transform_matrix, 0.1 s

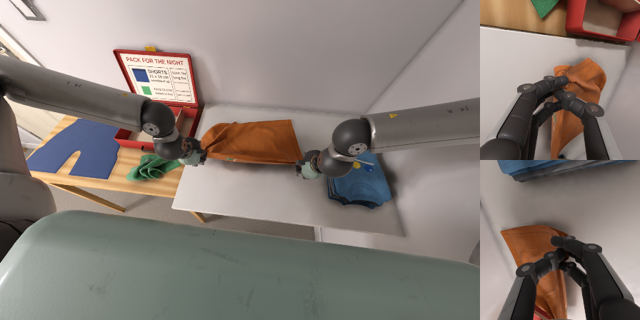R 453 -194 91, 45 0 -90, -90 -1 -45, 0, tips 0 0 141, 23 -4 141, 0 15 149, -23 -2 143. L 453 210 97, 46 -1 -89, 89 2 46, 0, tips 0 0 141, 23 3 142, 0 -15 149, -23 3 142. Base. Camera 122 9 651, 50 6 -86, 12 -99 0
right matrix: 0.008 -0.895 0.446 0.453 -1.000 -0.011 -0.004 -0.194 0.009 -0.446 -0.895 0.091; gripper: 0.000; thumb: 0.000 0.000 0.141; index: 0.023 -0.004 0.141; middle: 0.000 0.015 0.149; ring: -0.023 -0.002 0.143
left matrix: -0.010 0.886 0.463 0.453 1.000 0.017 -0.013 0.210 -0.019 0.463 -0.886 0.097; gripper: 0.000; thumb: 0.000 0.000 0.141; index: 0.023 0.003 0.142; middle: 0.000 -0.015 0.149; ring: -0.023 0.003 0.142
base: 0.000 0.000 0.000

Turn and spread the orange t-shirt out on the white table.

right matrix: 0.009 -0.901 0.434 0.434 -1.000 -0.013 -0.006 -0.196 0.011 -0.434 -0.901 0.072; thumb: 0.000 0.014 0.133; index: 0.023 -0.005 0.141; middle: 0.000 -0.005 0.140; ring: -0.023 -0.004 0.141
left matrix: -0.010 0.894 0.448 0.434 1.000 0.018 -0.014 0.210 -0.020 0.447 -0.894 0.078; thumb: 0.000 -0.013 0.133; middle: 0.000 0.006 0.141; ring: -0.023 0.005 0.141
